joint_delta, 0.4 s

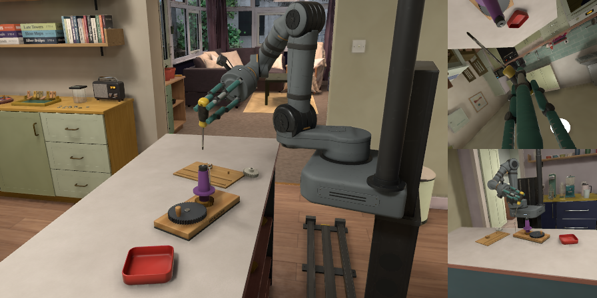R joints -10 40 -11 146 29 108 -10, 415 220 294, 18 93 -32, -96 9 -28, 40. Torso joints 704. Base. Camera -56 1077 520, 42 -85 -33, -90 -43 -2

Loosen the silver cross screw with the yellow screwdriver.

R330783544502428586437491 B500500500
